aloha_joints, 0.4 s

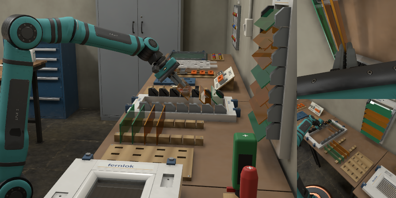R joints -26 5 101 -44 49 -24, 782 225 113, 66 -26 -71, -68 21 -71, 4. Base. Camera 393 -1343 483, 14 96 -26, 99 -15 -1
[-0.457, 0.087, 1.756, -0.759, 0.861, -0.413, 0.03, 0.000, 0.000, 0.000]

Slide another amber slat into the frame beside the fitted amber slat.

[-0.455, 0.101, 1.754, -0.777, 0.853, -0.393, 0.00, 0.000, 0.000, 0.000]
